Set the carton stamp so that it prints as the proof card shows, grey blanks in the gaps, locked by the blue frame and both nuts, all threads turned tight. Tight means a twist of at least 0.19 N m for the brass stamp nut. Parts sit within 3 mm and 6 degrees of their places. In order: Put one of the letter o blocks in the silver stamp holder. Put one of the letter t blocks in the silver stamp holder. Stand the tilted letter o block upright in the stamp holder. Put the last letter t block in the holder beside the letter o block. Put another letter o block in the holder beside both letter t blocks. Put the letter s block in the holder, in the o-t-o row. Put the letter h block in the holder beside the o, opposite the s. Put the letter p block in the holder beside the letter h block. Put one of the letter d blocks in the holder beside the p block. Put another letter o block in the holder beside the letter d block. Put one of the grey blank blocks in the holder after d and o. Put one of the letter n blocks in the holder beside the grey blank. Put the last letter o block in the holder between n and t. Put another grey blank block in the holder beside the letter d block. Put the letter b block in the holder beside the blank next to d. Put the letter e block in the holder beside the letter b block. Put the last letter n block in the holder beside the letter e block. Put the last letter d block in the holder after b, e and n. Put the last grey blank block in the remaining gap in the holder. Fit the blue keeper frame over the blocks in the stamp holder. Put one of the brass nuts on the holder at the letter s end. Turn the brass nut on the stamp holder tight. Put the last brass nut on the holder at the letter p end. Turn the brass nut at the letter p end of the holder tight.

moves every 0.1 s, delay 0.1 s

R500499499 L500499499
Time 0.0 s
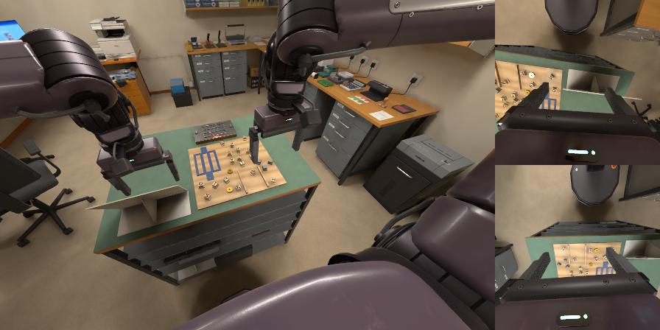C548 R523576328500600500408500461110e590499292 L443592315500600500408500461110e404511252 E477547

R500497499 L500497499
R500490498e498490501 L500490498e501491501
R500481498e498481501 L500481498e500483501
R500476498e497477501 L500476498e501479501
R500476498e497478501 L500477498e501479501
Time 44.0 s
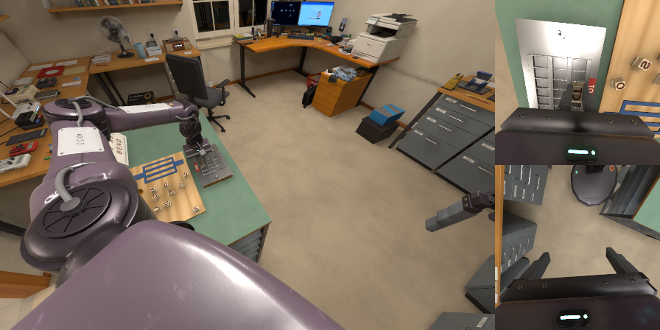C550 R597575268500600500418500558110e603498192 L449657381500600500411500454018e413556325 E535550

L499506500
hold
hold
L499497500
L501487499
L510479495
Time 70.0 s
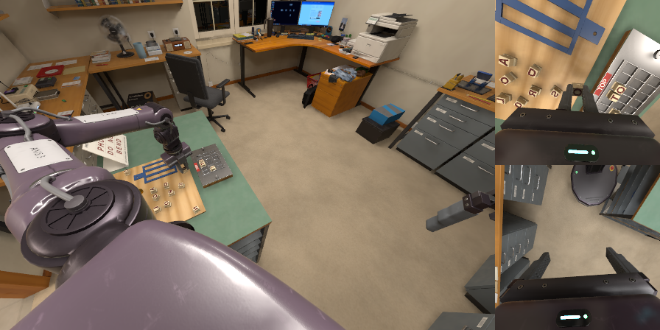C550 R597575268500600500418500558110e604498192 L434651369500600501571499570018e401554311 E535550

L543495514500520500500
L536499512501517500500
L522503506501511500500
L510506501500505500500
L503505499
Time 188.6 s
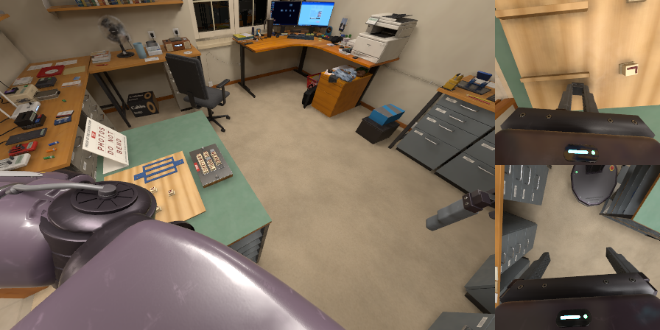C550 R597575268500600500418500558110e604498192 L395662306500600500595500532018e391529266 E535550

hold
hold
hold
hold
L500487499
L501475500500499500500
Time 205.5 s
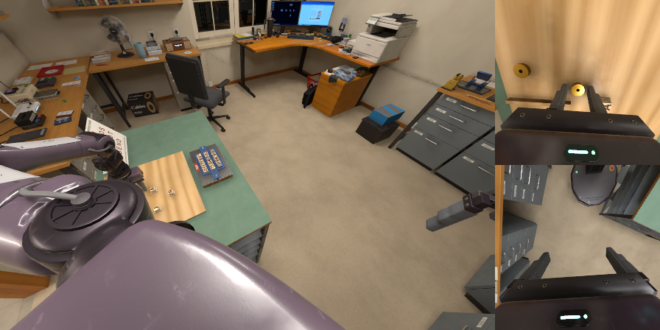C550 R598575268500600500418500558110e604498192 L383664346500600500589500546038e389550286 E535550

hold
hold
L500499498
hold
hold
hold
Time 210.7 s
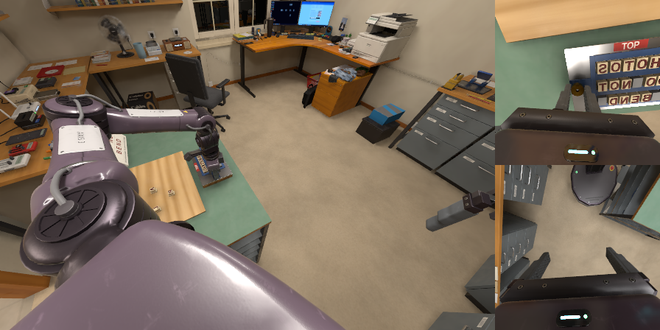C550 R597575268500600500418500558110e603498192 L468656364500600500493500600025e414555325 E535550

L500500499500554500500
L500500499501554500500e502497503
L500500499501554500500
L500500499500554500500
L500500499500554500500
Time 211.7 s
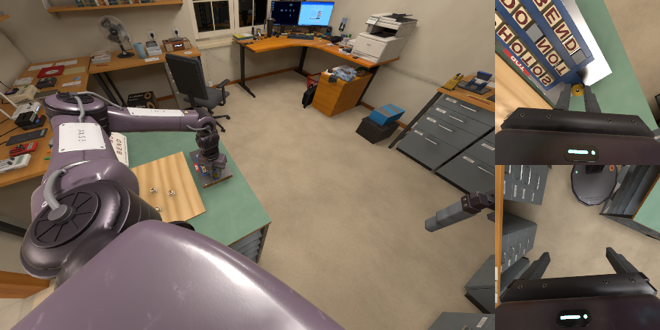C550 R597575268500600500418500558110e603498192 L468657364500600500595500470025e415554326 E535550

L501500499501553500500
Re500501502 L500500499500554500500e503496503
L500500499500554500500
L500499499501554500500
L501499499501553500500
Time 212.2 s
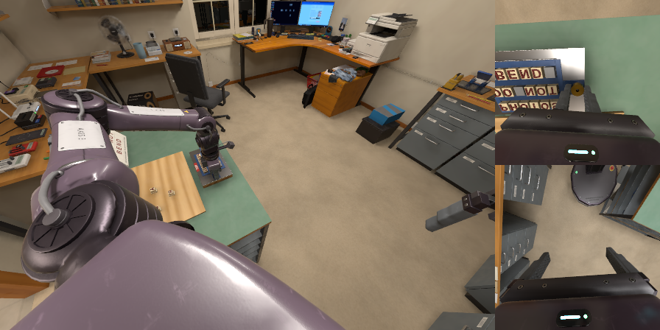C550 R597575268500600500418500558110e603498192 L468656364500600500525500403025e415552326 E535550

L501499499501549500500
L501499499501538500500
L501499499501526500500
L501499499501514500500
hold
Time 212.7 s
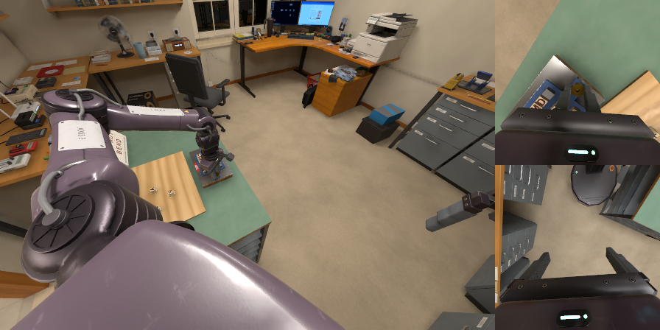C550 R597575268500600500418500558110e603498191 L468657364500600500455500411025e415552326 E535550

hold
L501499499500500500510
L500499499500500500508
hold
hold
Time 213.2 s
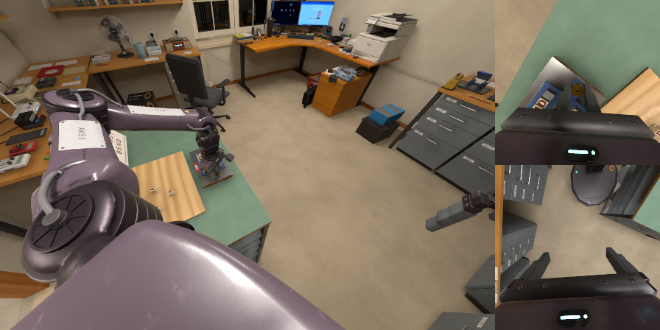C550 R597575268500600500418500558110e603498191 L468656364500600500454500411034e415552326 E535550

hold
hold
L500499498500498500500
L500499498500486500500
L500499498500471500500
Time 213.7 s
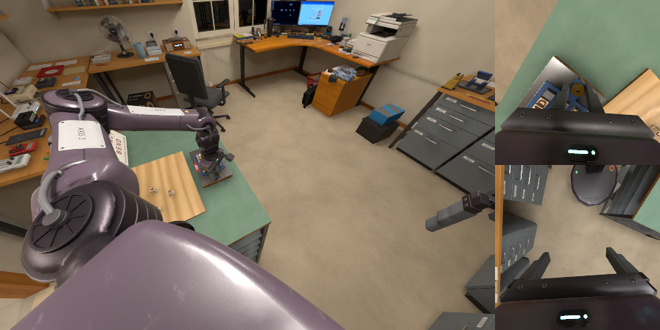C550 R597575268500600500418500558110e603498191 L468657364500600500462500408033e415552326 E535550

L500499499501459500500
L500499499501451500500
L500499498500447500500
L500499499500446500500
L500499499500447500500
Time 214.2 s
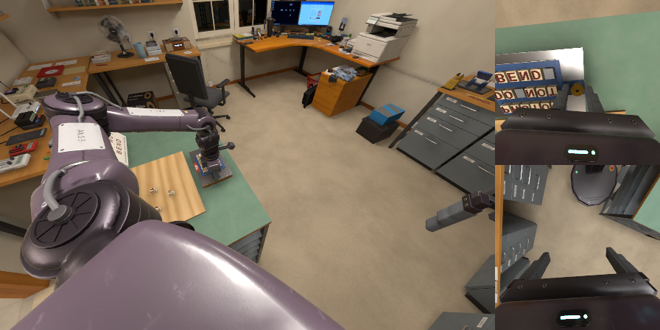C550 R597575268500600500418500558110e603498191 L468657364500600500549500413033e414554325 E535550

L500499499500447500500
L500499499500446500500
L500499498500446500500e501499502
L500499498500446500500
L501498499500447500500
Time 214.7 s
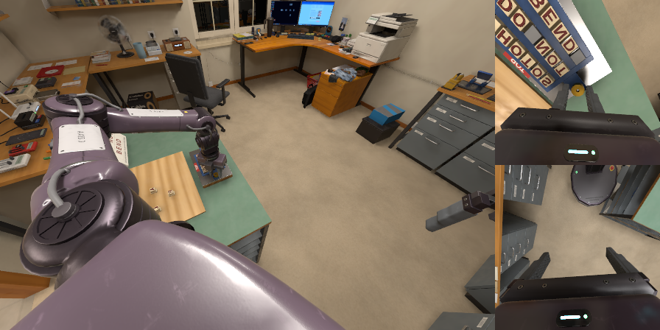C550 R597575268500600500418500558110e603498191 L468657364500600500599500486033e414555325 E535550

L500499499500447500500
L500499499501446500500
L500499498500446500500
L500499498500446500500e502499503
L500499499500447500500
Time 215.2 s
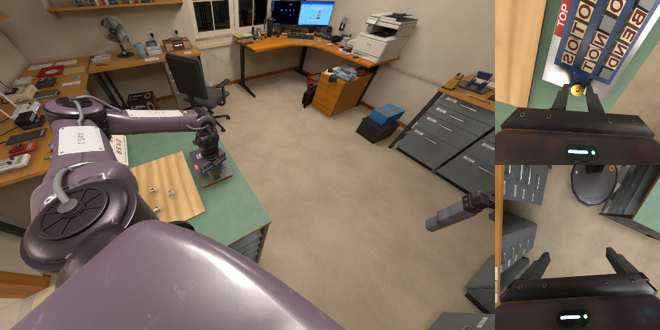C550 R597575268500600500418500558110e603498191 L468656364500600500555500583033e414555325 E535550

L501499499500447500500
L500499498500446500500
L500499499500446500500
L500499499500446500500
L500499498500447500500
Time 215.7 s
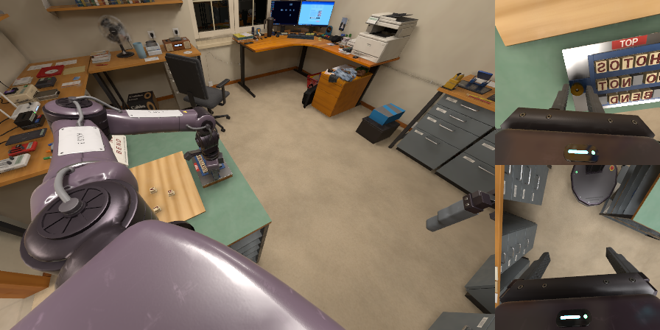C550 R597575268500600500418500558110e603498191 L468656364500600500458500591033e414556324 E535550

L500499498500447500500e502500502
L500499499500446500500
L500499499500448500500
L500499499500452500500
L500499499500462500500
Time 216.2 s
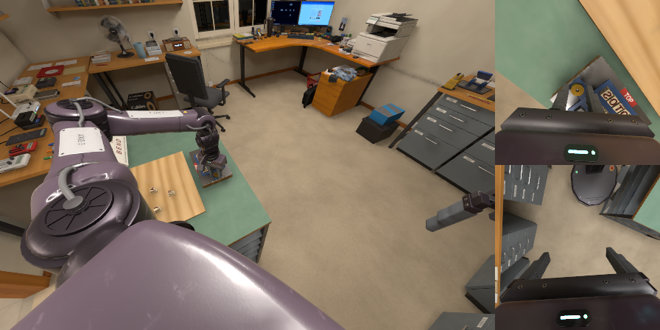C550 R597575268500600500418500558110e603498191 L468656364500600500401500516033e414557324 E535550

L500499499501473500478
L500499498501486500500
hold
hold
hold
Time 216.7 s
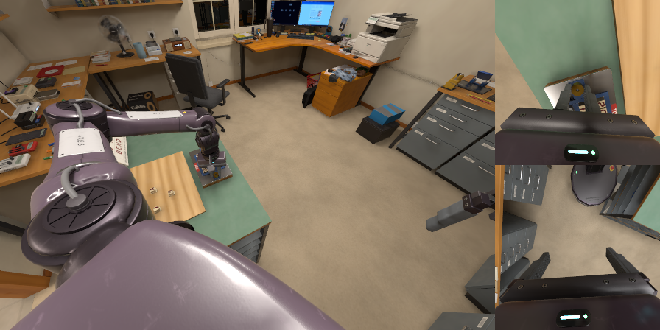C550 R597575268500600500418500558110e603498191 L468656364500600500400500491023e413557324 E535550

hold
L500499499500502500500
L500499499500514500500
L500499499500529500500e503498503
L500499499500541500500
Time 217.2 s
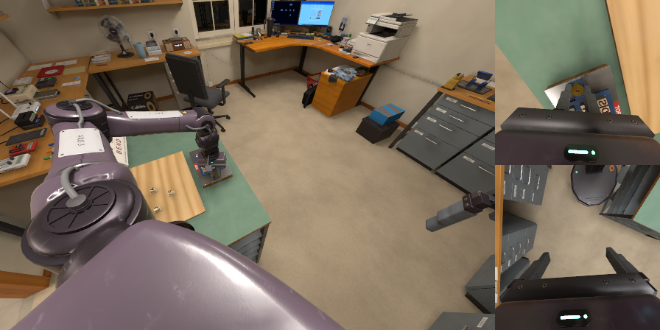C550 R597575268500600500418500558110e603498191 L468656364500600500400500506023e413557324 E535550

L500499499500549500500
L500499499500553500500
L500499499500554500500
L500499499500553501500e504497504
L500499499500553501500
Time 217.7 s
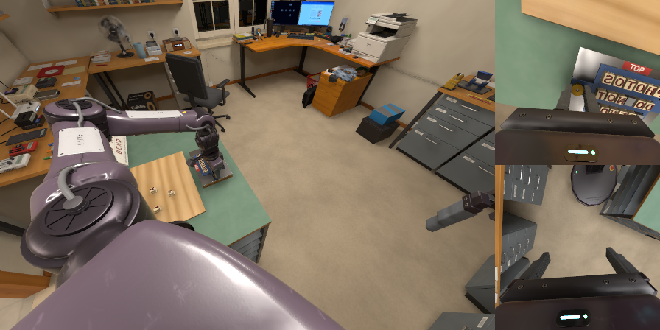C550 R597575268500600500418500558110e603498191 L468656364500600500447500585023e413557324 E535550

L500499499500554500500
L500499499500554500500
L500499499501554500500
L500499499501554500500e502497503
L500499499501554500500
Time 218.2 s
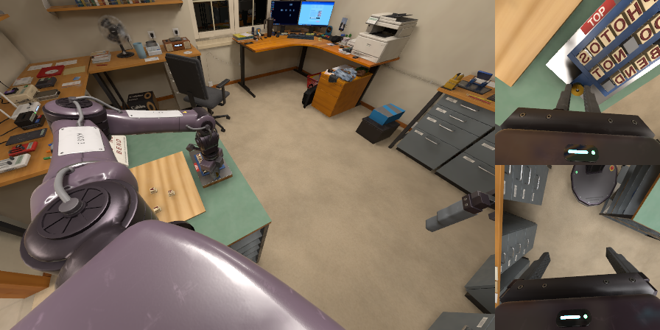C550 R597575268500600500418500558110e603498191 L468656364500600500553500585023e414555325 E535550

L500499499501553500500
L500499499501553500500
L500499499501554500500
L500499499501554500500
L500499499501554500500e502497503
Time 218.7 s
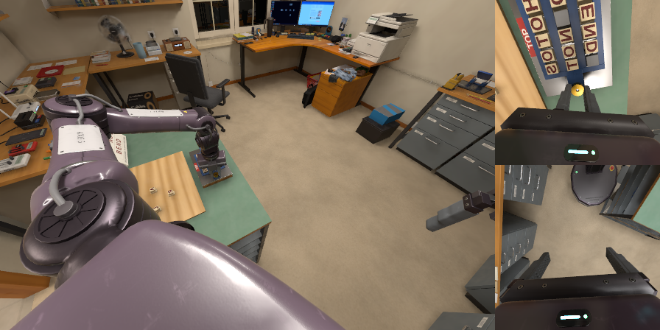C550 R597575268500600500418500558110e603498191 L468656364500600500600500510023e414555325 E535550

L500499499501554500500
L500499499501553500500
L500499499501553500500
L500499499500554500500
L500499499500554500500e503497503
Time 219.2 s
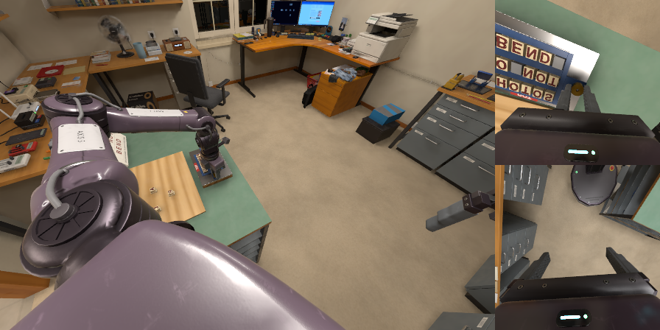C550 R597575268500600500418500558110e603498191 L468656364500600500561500421023e414554325 E535550

L501499499501554500500
L501499499501552500500
L501499499500548500500
L501499499500538500500e503497503
L501499499501527500500
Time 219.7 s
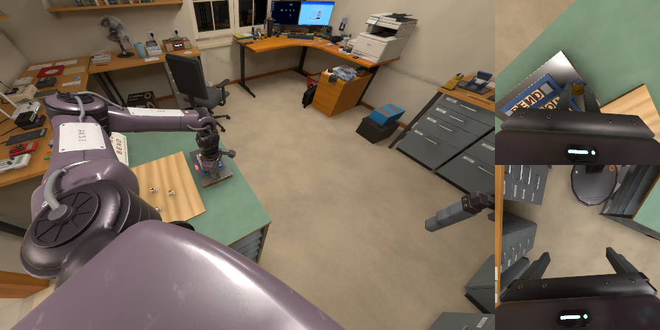C550 R597575268500600500418500558110e604498191 L468657364500600500465500406023e415554326 E535550

L500499499500514500500
hold
hold
L501499499501500500510
hold
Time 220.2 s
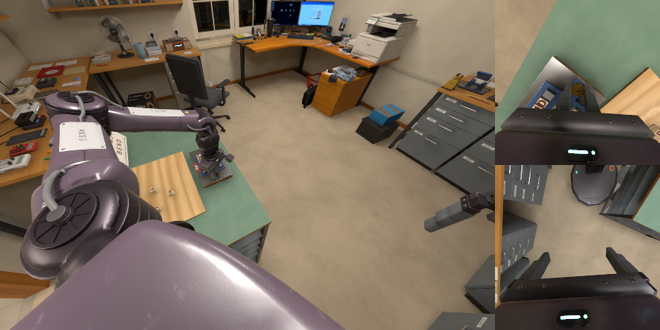C550 R597575268500600500418500558110e604498192 L468657364500600500454500411023e415553326 E535550

hold
hold
hold
hold
L499499498500498500500
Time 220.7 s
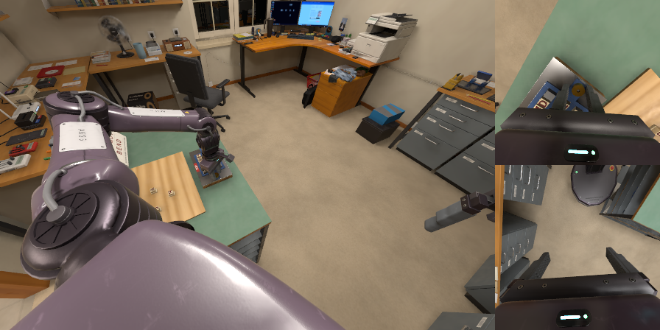C550 R597575268500600500418500558110e603498191 L468657364500600500454500411033e415553325 E535550

L499499498500486500500
L499499498500471500500
L500499499500459500500
L500499499500451499500
L500499498500448499500
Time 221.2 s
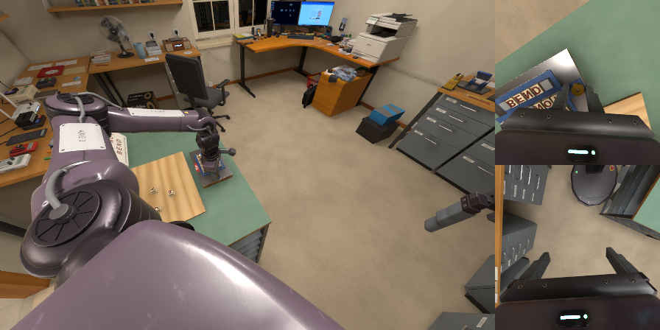C550 R597575268500600500418500558110e603498191 L468657364500600500511500401033e414554325 E535550

L500499498500447500500e502500503
L501499499500446500500
L501499500500446500500
L500499498500446500500
L500499499500447500500
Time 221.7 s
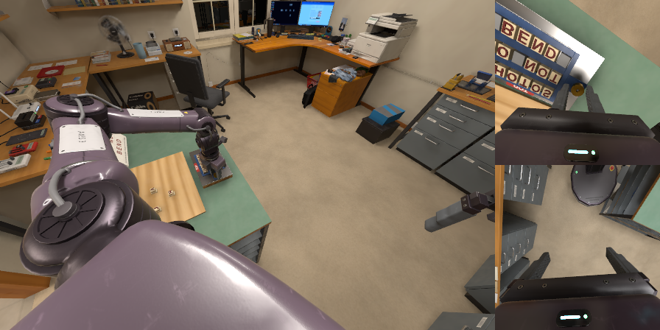C550 R597575268500600500418500558110e603498191 L468657364500600500590500457033e414555325 E535550

L500499498500447500500
L500499498500446500500e502499503
L500499499500446500500
L501498499500447500500
L500499498500446500500
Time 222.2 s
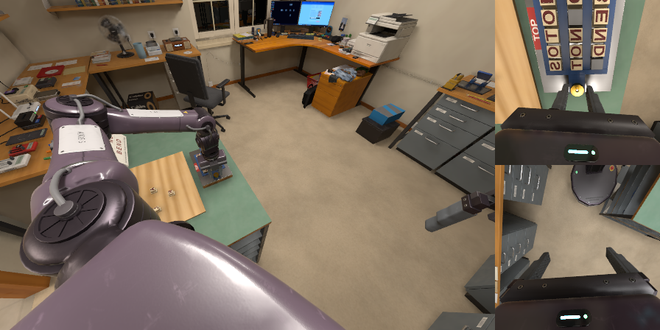C550 R597575268500600500418500558110e603498191 L468657364500600500584500554033e414555325 E535550

L500499499500446500500
L500499499500447500500
L500499499500446500500
L500499499500446500500e502499502
L500499498500447500500
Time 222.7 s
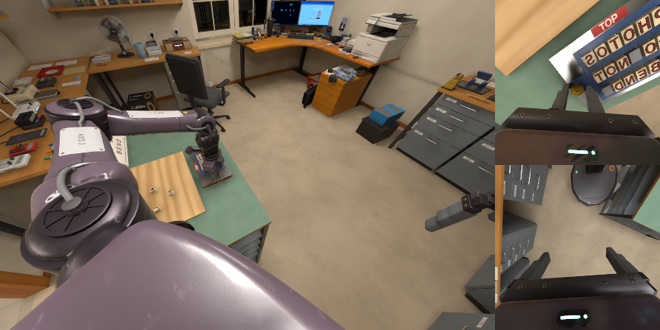C550 R597575268500600500418500558110e603498191 L468657364500600500508500600033e414557324 E535550

L501499499500447500500
L500500498500446500500
L500499499500446500500
L499499499500447500500
L500499498500448500500
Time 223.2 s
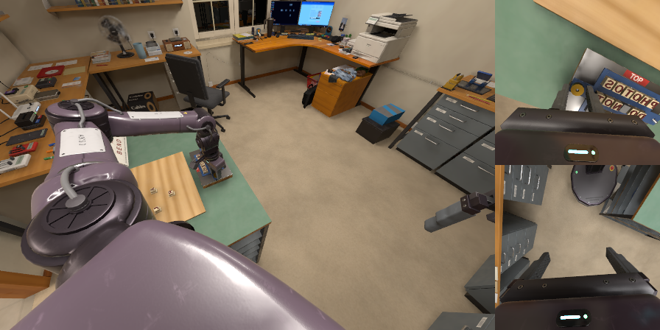C550 R597576268500600500418500558110e604498191 L468657364500600500414500551033e414558324 E535550

L500499498500451500500e501499502
L500499498500462500500
L501498499500474500478
L500499499500486500500
L500499499
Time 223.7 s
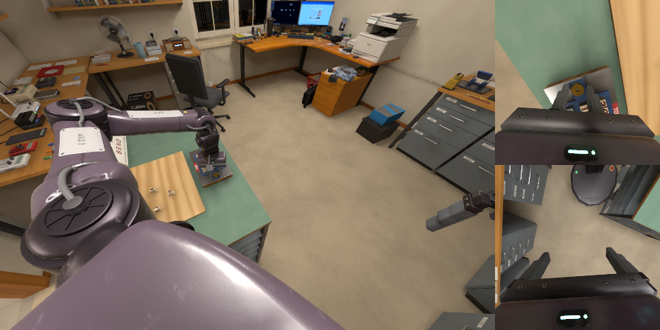C550 R597575268500600500418500558110e603498191 L468656364500600500400500491033e414557324 E535550

hold
hold
hold
L500499499500502500500
L500499498500514500500
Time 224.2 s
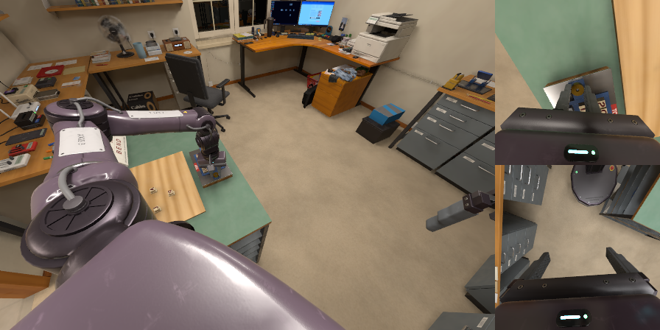C550 R597575268500600500418500558110e603498191 L468656364500600500400500492024e414557324 E535550

L500499498501529500500
L500499498500541500500
L500499498500549500500
L500499498500553500500
L500499499500554500500e503497503
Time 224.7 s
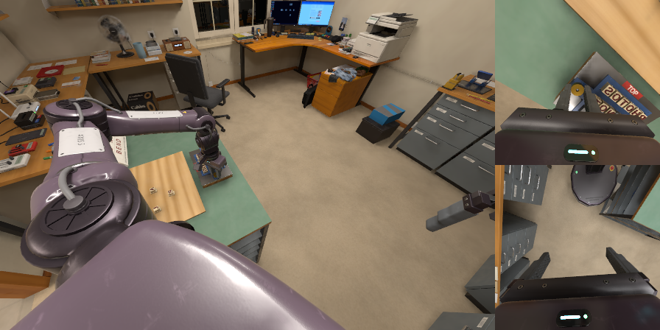C550 R597575268500600500418500558110e603498191 L468656364500600500424500565024e413557324 E535550

L500499499500553500500
L500499499500553500500
L500499499501554500500
L500499499501554500500
L500499499500554500500e503498503
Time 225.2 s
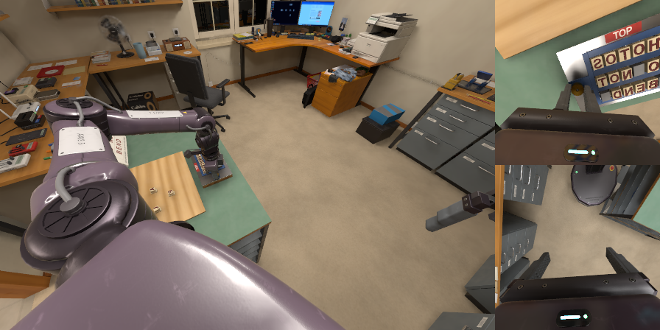C550 R597575268500600500418500558110e603498191 L468657364500600500515500599024e414556324 E535550

L500499499501554500500
L500499499501554500500
L500499499501553500500
L500499499501553500500e502497503
L500499499501554500500
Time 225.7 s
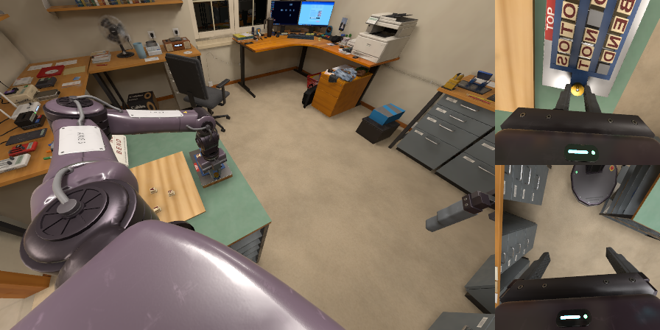C550 R597575268500600500418500558110e603498191 L468657364500600500587500549024e414556325 E535550

L500499499501554500500
L500499499500554500500
L500499499500553500500
L500499499501553500500e502496504
L500499499501554500500
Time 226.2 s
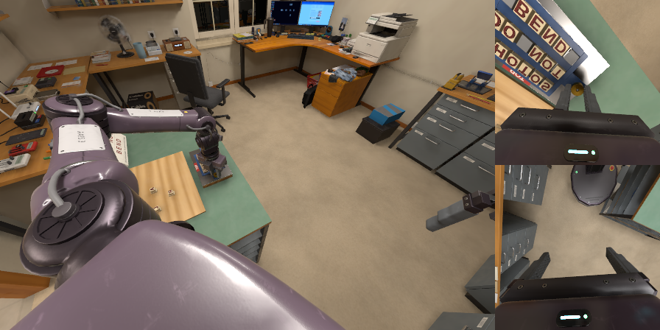C550 R597575268500600500418500558110e603498191 L468657364500600500582500443024e414554325 E535550

L501499499500554500500
L501499499500554500500
L501499499501554500500
L501499499501552500500
L501499499501548500500
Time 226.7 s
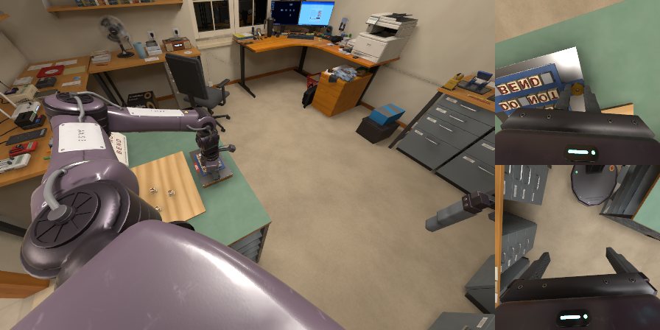C550 R597575268500600500418500558110e603498191 L468657364500600500495500400024e415554325 E535550

Re500500501 L501499499501538500500e503496502
L501499499500527500500
L501499499500514500500
hold
hold
